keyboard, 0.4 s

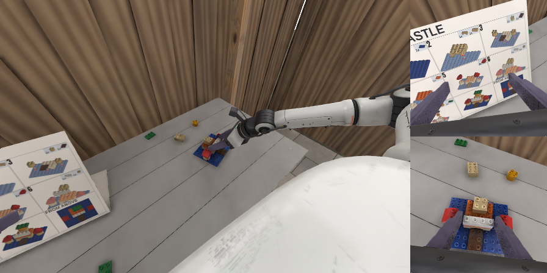R 49 507 456, -54 77 35, 54 1 84, 69. L -501 370 87, -18 64 75, 97 0 23, 128. Base. Camera 560, 0 72 70, 100 0 0

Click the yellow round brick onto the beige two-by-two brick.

R> r5
